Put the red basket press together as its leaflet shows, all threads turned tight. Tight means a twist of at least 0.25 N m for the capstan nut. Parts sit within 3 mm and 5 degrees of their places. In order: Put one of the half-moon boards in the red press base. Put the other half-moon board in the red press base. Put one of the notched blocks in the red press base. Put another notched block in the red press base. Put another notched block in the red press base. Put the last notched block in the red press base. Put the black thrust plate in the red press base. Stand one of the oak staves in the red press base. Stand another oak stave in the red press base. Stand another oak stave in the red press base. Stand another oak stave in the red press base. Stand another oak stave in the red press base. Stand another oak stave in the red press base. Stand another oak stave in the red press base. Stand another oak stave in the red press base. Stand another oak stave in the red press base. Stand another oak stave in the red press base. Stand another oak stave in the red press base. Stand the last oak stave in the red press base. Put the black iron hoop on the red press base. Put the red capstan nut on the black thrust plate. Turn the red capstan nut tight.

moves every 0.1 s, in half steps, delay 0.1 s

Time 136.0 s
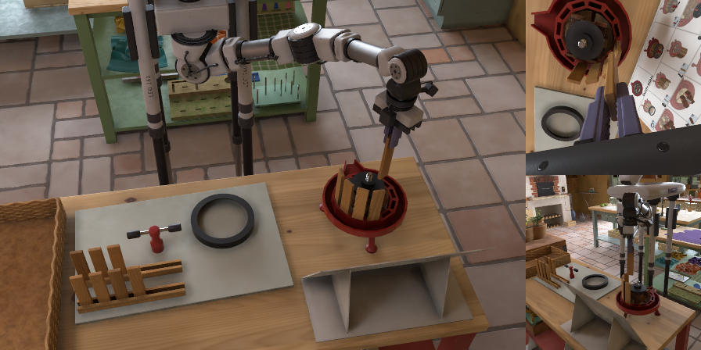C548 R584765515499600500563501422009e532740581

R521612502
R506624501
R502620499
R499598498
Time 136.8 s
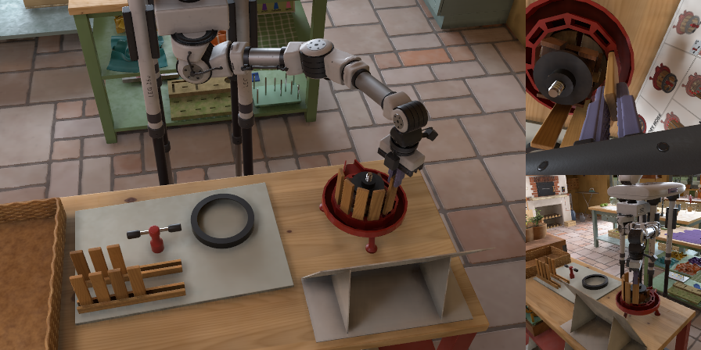C548 R589801516500600500564500423009e540756592

hold
R500502500
R500506500
R500510500
R500512500501500502500
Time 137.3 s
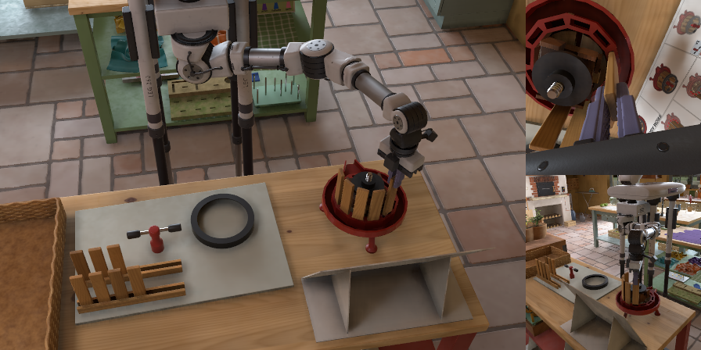C548 R589802516500600500564500423009e541756592

R500512500
R499512498
R499510498
R500512500
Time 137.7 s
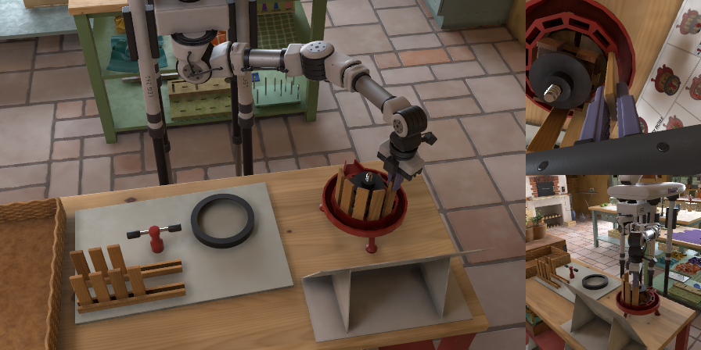C548 R589804516500600501564501423009e541758592

R500512500
R500512500e502514503
R500510500
R501512502
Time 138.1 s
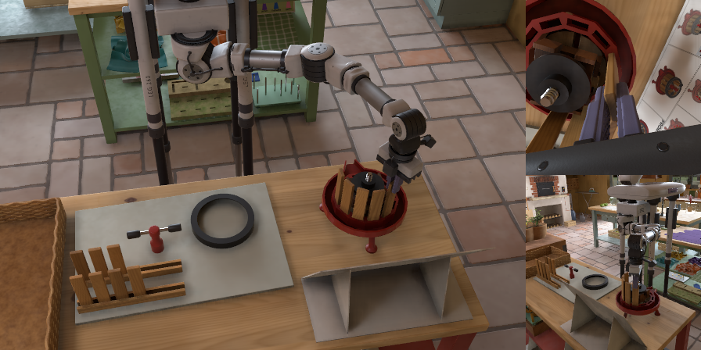C548 R589807516500600501564501423009e541760592

R501510502
R500512500
R500512500
R500512500
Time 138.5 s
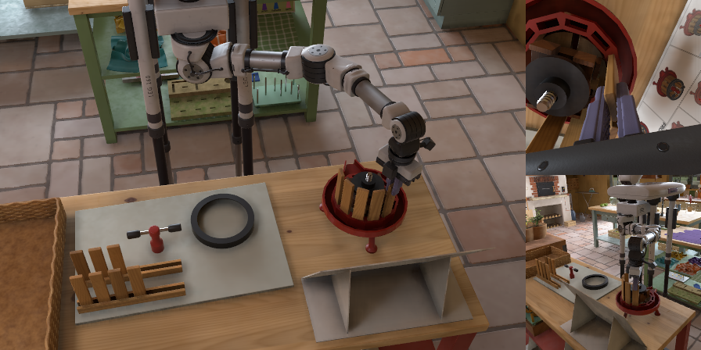C548 R589809516500600501564501423009e542761593

R500512500
hold
R500504500
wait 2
R500500500
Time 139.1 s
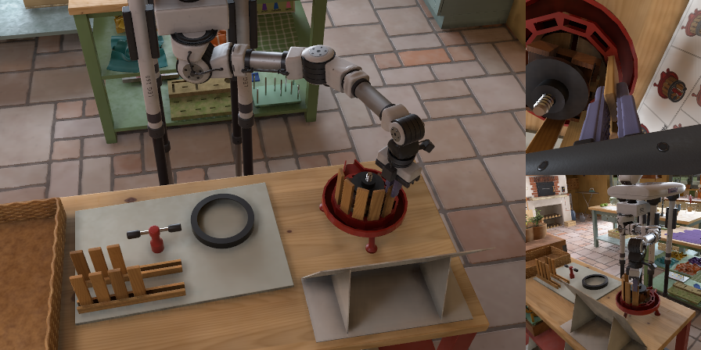C548 R589810516500600501564501423009e542762593

hold
hold
hold
R500500500500500500517
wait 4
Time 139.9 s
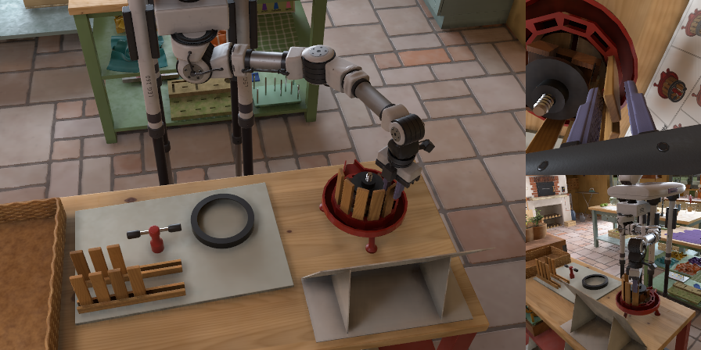C548 R589810516500600501564501423026e542762593

hold
R500496500
R500476500
R497452500
R483436497
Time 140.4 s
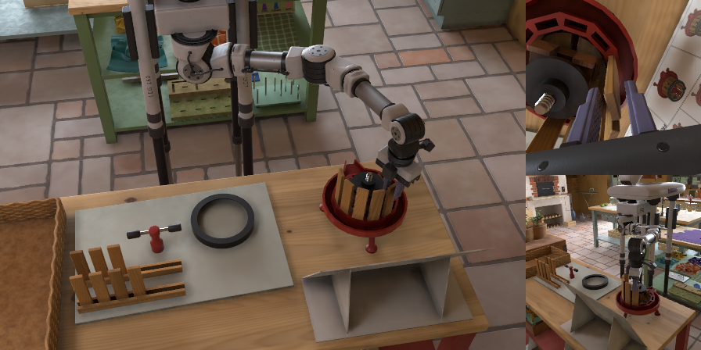C548 R589807516500600501564501423026e541759592

R465434489500502500500
R429450478500504500500
R398470466500508500510
R380488461500510500500
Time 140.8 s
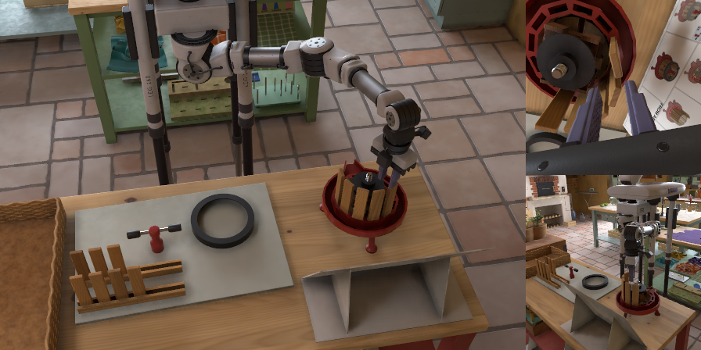C548 R578796513500600500562500422026e540753594

R372498457500510500500
R369508457501512502500
R369510457501512502500
R371510456500512500500
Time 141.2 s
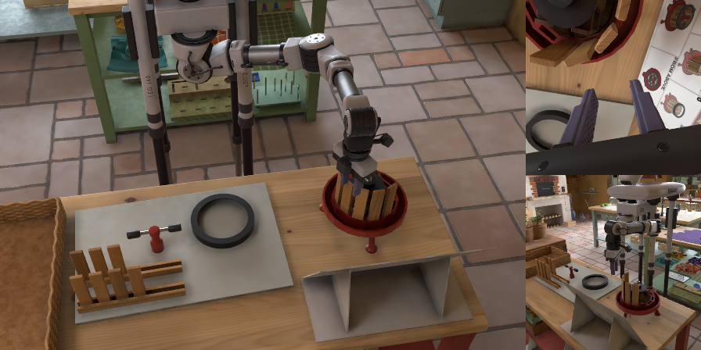C548 R551795504500600501555500417036e540752592

R372510457498512501500e492506461
R371510458500512503500e489508454
R372510457501512502500e483504446
R372510457500512500500
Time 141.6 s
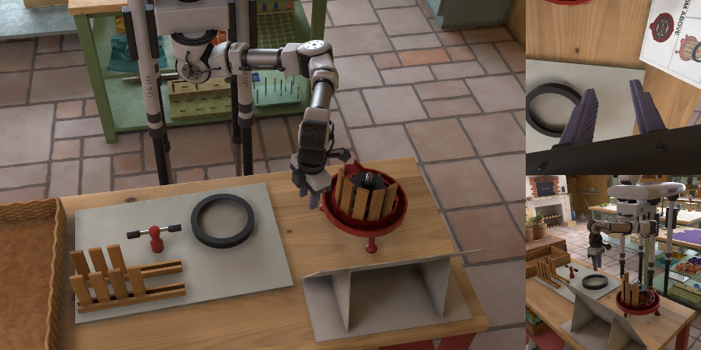C548 R524797495500600500548500412036e537753582

R372510457500514500500
R372508457500512500500
R372508457498512501500
R372508457498512501500
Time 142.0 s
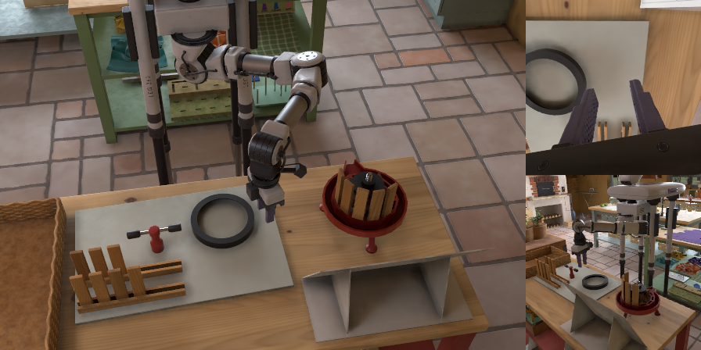C548 R497799486501600500540500408036e530752568

R375510458500512500500e449506421
R374510456500512500500
R372510457498512501500
R372508457498512501500
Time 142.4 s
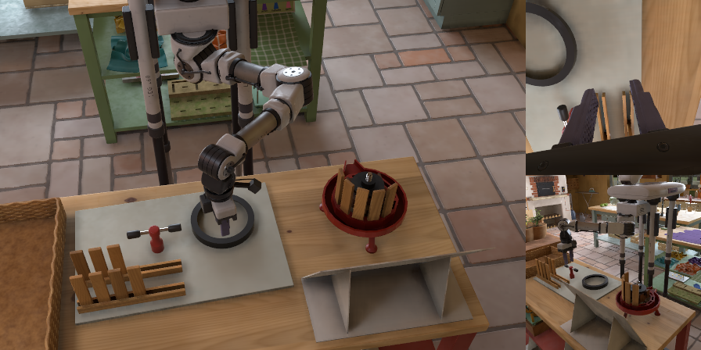C548 R470801477501600500532500405036e518752551

R374508456500512500500
R374510456500512500500
R373514459498512501500
R379522460498510501500
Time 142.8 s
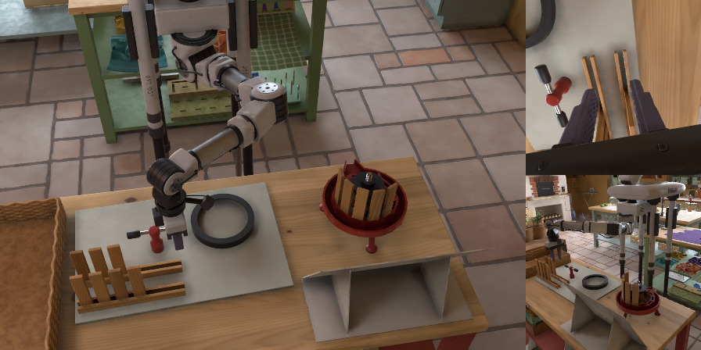C548 R443803469501600500523500403036e499753536

R388530463498508501500
R418536473
R453538483
R481524491
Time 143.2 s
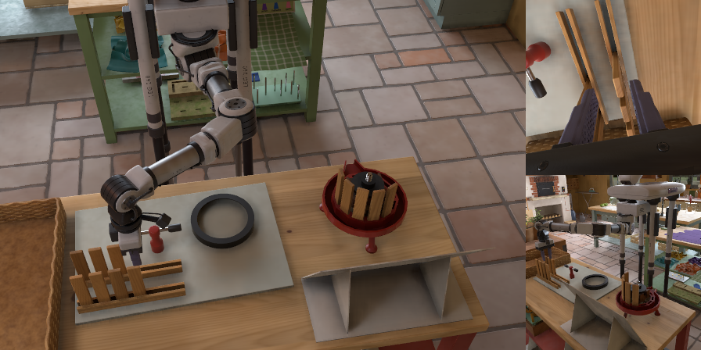C548 R423810462501600500519500402036e484757528

hold
hold
hold
R502516499
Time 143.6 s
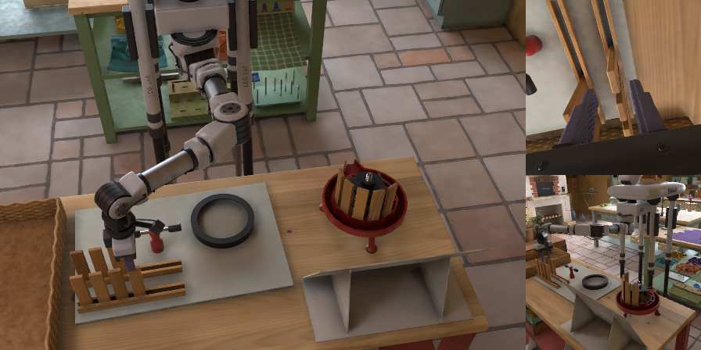C548 R421812462500600499519499402036e484757528

R502534499502500499500
R500546500e499528496
R500546500e502532496
R500544500e503526498
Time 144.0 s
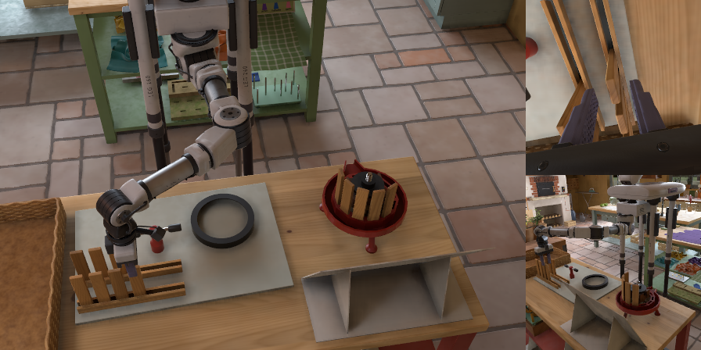C548 R421820461501600500519500402036e484762527

R500536500500500500464
R500520500
R500506500
R500500500
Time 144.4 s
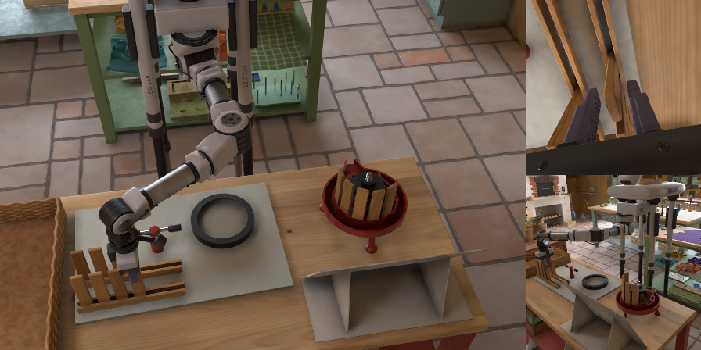C548 R422825461501600500519500402016e484765527

hold
hold
R500496500
R500474500
R503448500
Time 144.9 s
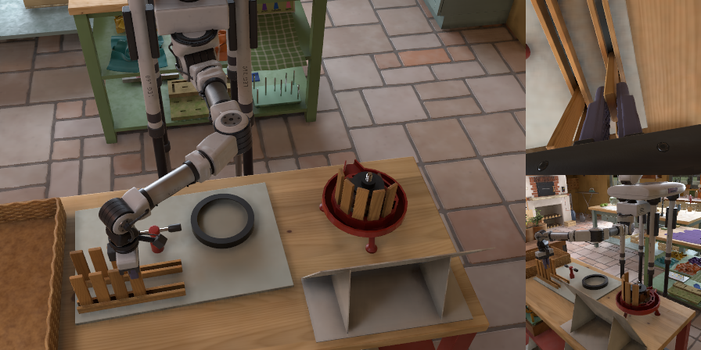C548 R422824461501600500519500402009e484764527

R514420505
R531406512500496500500
R562408524500490500500
R589422534500486500500
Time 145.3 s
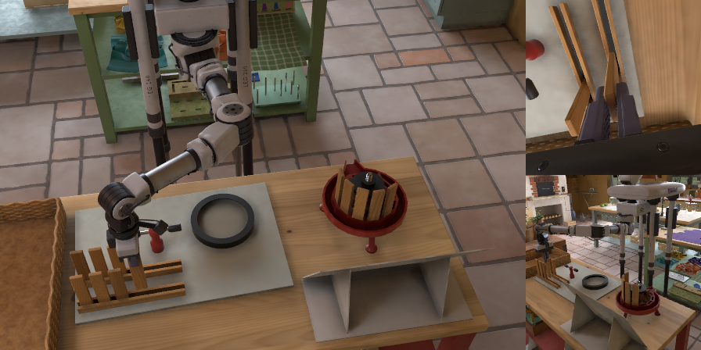C548 R426807463501600500521500402009e489754531

R608440540500482500500
R615452542502480499500
R619462544502478499500
R619468544503478500500e580488568
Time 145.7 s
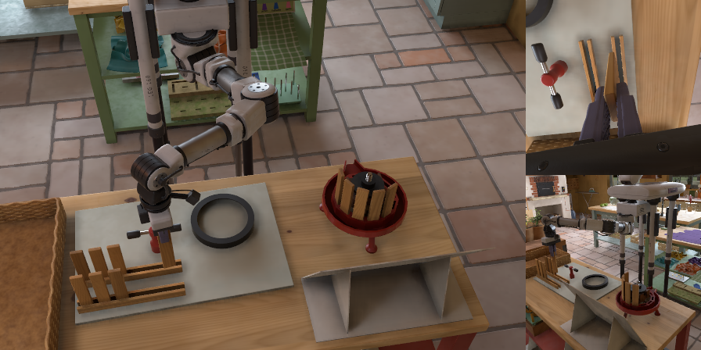C548 R448795471501600500533499406009e507748543

R620468546501478502500e575492572
R620468546500480500500e568492572
R619468544502480499500
R619468544502478499500
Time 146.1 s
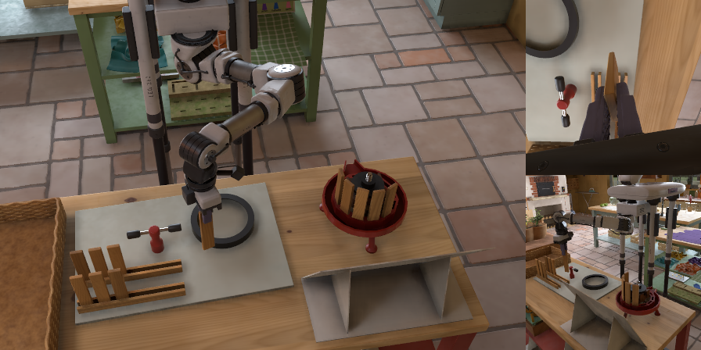C548 R474788480501600500547499412009e522746559

R619470544500478500500
R619468544500478500500
R619466544502478499500
R619468544502480499500
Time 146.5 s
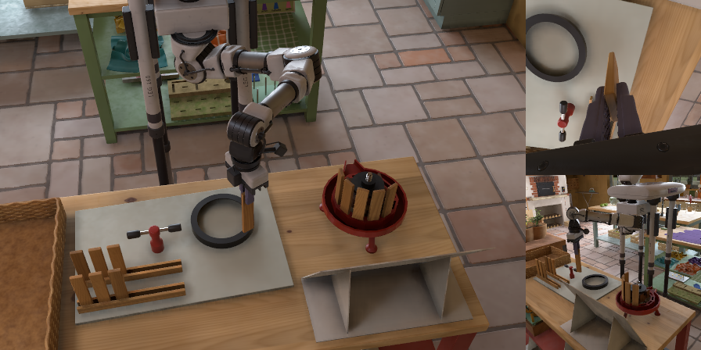C548 R499781490500600500561500421009e531743574

R619468544500480500500
R619468544500478500500e520496555
R618466543500478500500
R618468543502478499500
